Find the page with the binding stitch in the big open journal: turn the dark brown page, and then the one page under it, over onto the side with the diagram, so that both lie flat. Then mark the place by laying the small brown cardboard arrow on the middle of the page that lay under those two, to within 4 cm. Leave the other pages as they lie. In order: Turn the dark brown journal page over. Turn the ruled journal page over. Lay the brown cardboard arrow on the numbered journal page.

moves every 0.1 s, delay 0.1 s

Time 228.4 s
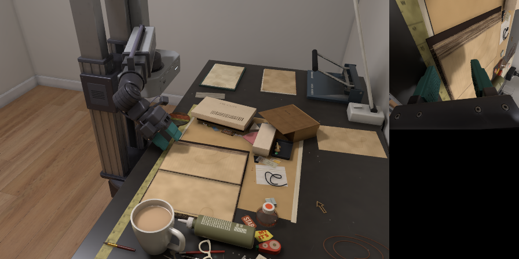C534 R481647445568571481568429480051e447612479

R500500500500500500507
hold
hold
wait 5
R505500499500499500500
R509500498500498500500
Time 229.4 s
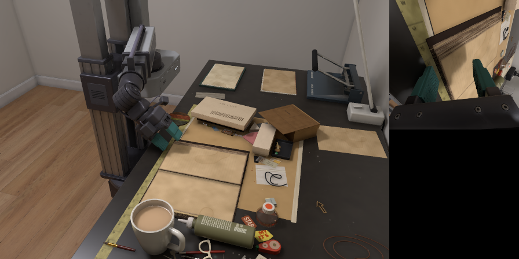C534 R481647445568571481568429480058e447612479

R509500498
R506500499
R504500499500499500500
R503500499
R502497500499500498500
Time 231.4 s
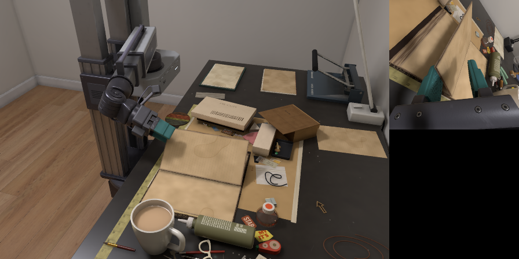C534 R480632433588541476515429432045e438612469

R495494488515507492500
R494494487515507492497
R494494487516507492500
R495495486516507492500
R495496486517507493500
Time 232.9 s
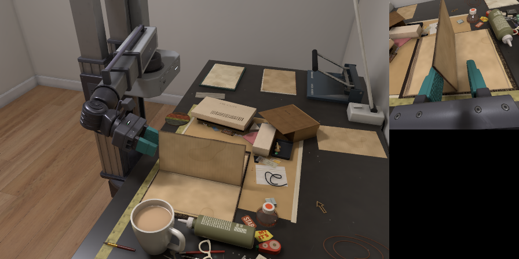C534 R474629417590534475473500404042e432612454

R500501500
R502502509498499502500
R504504517496498504500
R505503519
R505502516
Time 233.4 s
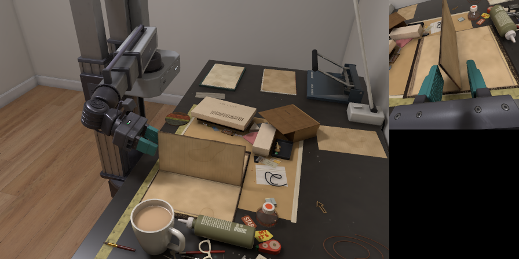C534 R474630421590536475474499404042e433612459

R503500511
R502500508
R501500504
hold
hold
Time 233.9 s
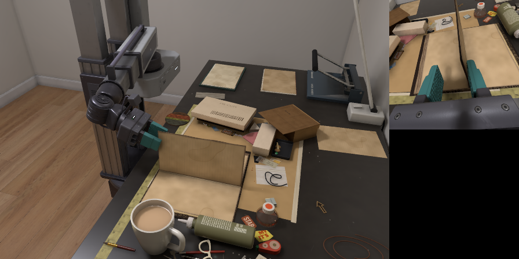C534 R476630425590537475474499403042e434612462

hold
hold
hold
hold
hold
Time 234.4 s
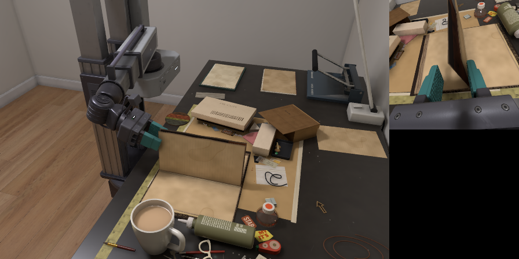C534 R476630425590537475474499403042e434612462

hold
R499499498496506501500
R498498497492512501500
R497497498493516501500
R495498500496517500500
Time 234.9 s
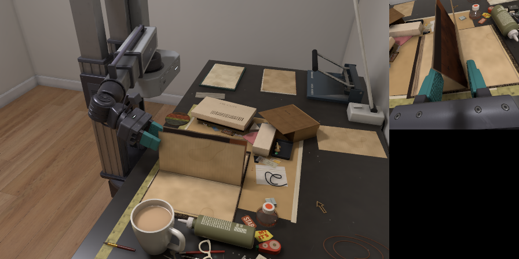C534 R475630424586536464464492407042e435612468

R494499502501518499500
R495502505504517499500
R500508515505512503500
R505515525505506508500
R507520530507502511500
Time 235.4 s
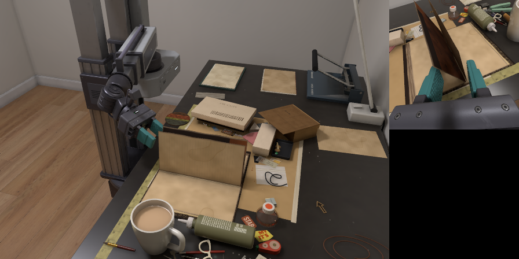C534 R474631428574539445442494419042e440612482

R506523527509500512500
R504524523511500512500
R504524519512500512500
R502523514513501512500
R499522512513501512500
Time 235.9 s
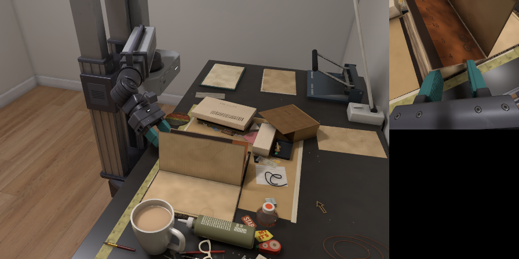C534 R476642440563561453442496418042e445612488

R494518510511501510500
R489513509508502508500
R491508506505501505500
hold
hold
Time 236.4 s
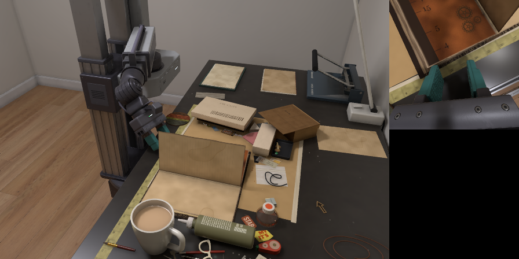C534 R473649445553575461441500419042e446612488

hold
R500491494495500494500
R500481489491500488500
R501475485489500484500
R502474482488500484500
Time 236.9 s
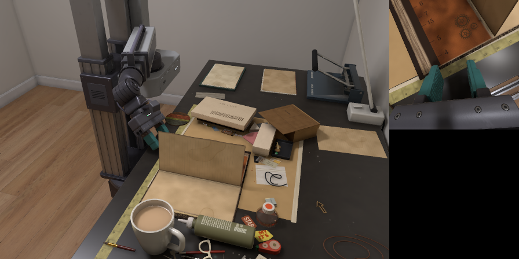C534 R473645442560567456441500419042e443612488

R502472478487501484500
R501471474488502484500
R499472467489500485500
R497476462491496488500
R499485467494490492500
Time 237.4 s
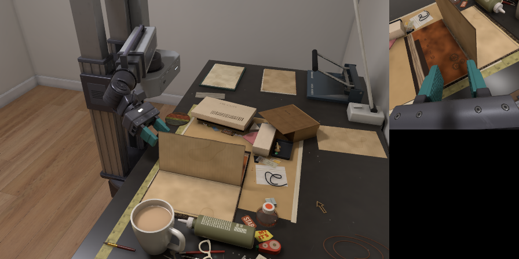C534 R474632429574540446441500419042e438612478

R502492475497485496500
R502497479499481498500
R501499479500480500500
R498501479502481500500
R495504480504482502500
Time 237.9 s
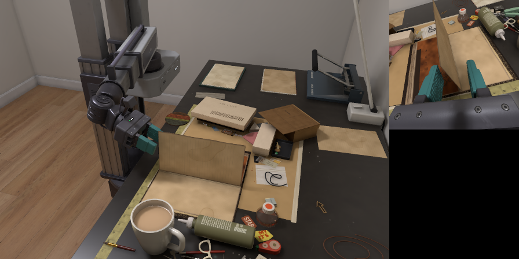C534 R474629417588535468466500406042e433612455

R491509482507483504500
R489513483508484507500
R487516481506485510500
R487518478502486512500
R488522478500489515500
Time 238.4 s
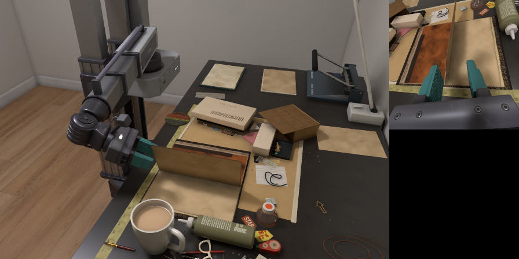C534 R469635407589546497493508401042e428612431

R489525480498491517500
R491525485497493518500
R490524489496495518500
R487521494495496517500
R483517498496497514500
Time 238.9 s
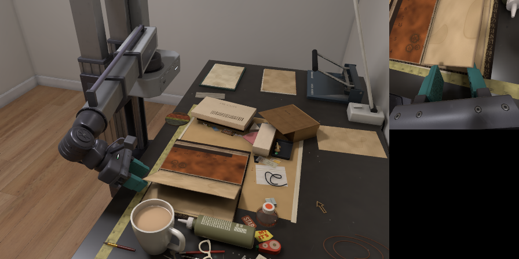C534 R464646399572569505505503400042e431612421

R487510500498498509500
hold
hold
hold
R500498500
R500491500e500491501
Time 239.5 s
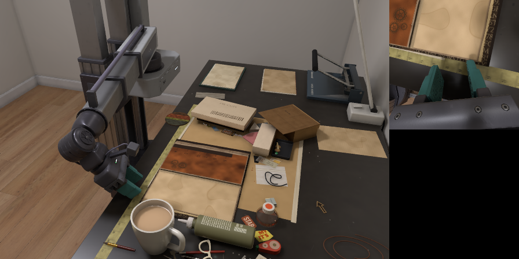C534 R460649399564576505507501400042e430612421

R500482500e500483501
R500475500e499477501
R500470500e498475501
R500470500e498476501
R500471500e499476501
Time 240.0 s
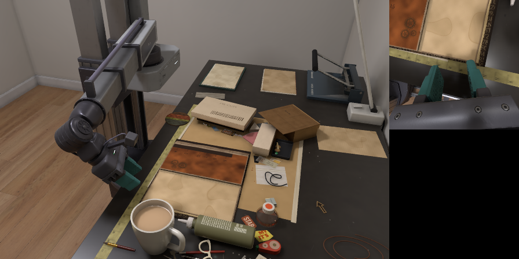C534 R460639399565576505507501400042e430601421

R500475500e501476501
R500483500e502481501
hold
hold
hold
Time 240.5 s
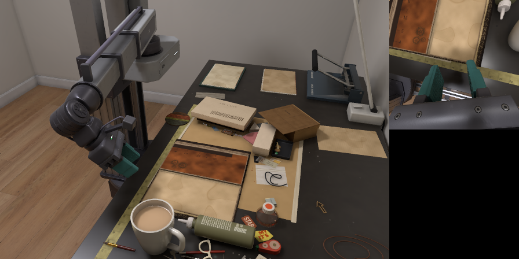C534 R460631399564577505507501400042e430594421

hold
hold
R522501496500505500500
R544501493500509501500
R557502492500511501500
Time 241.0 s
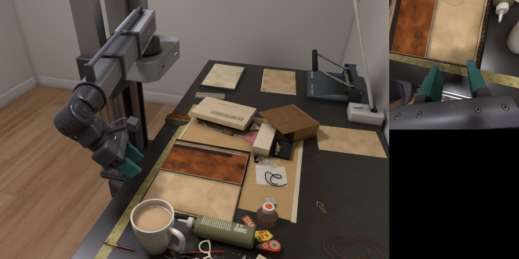C534 R468632398564577501501501400042e438594422

R555501492500511501497
R555501491500511501500
R557500491500511501500
R557501491500511501500
R556501492500512501500
